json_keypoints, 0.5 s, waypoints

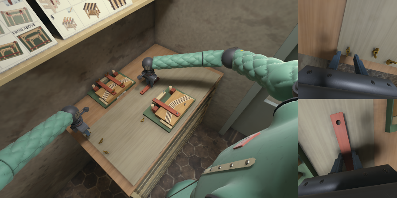R 832 -276 27, 0 0 -100, 99 16 0, 27. L 789 283 62, 0 0 -100, -98 -19 0, 40. Base. Camera 199 224 914, 48 -36 -80, -66 -75 -5
{"right": {"points": [832.2, -276.1, 147.4, 808.9, -280.1, 27.5, 855.2, -272.6, 27.3]}, "left": {"points": [788.4, 283.0, 182.3, 759.3, 277.6, 62.2, 818.0, 288.9, 62.4]}, "base": [0.0, 0.0, 0.000]}

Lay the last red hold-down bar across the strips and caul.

{"right": {"points": [813.8, -277.0, 220.4, 795.6, -279.2, 100.4, 832.4, -273.8, 100.5]}, "left": {"points": [788.3, 283.1, 182.4, 759.2, 277.6, 62.3, 818.0, 288.9, 62.5]}, "base": [0.0, -0.1, 0.000]}
